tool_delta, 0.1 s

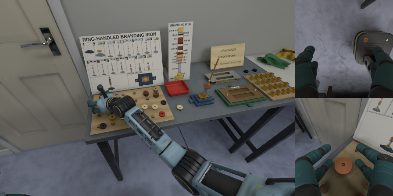R -243 473 451, -71 44 55, 61 0 79, 50, tips 19 -33 131, 19 33 131, -19 33 131, -19 -33 131. L -401 514 37, 0 100 0, 98 0 21, 112, tips 19 66 131, 19 -66 131, -19 -66 131, -19 66 131. Base. Head -12 45. Camera 1302, 0 71 71, 100 0 0

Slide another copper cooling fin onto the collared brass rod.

R489499505500500500501t500500500i500500500m500500499r500500500 L500500500500500500500 B500500500
